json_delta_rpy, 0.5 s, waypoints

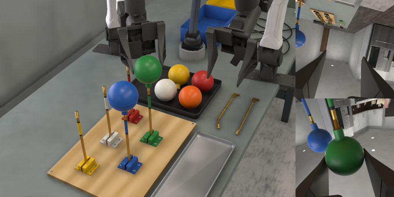R 514 30 262, 85 53 2, -53 85 0, 75. L 501 230 265, 90 -14 -40, 14 99 -1, 75. Camera 1339 393 842, -73 -32 -60, -37 93 -4

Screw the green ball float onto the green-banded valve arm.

{"right": {"position": {"x": 16.7, "y": 9.0, "z": -0.1}, "rotation": {"roll": -0.3, "pitch": 0.2, "yaw": -1.6}}, "left": {"position": {"x": -0.1, "y": -0.3, "z": -0.9}, "rotation": {"roll": -0.2, "pitch": -0.3, "yaw": -0.7}}}
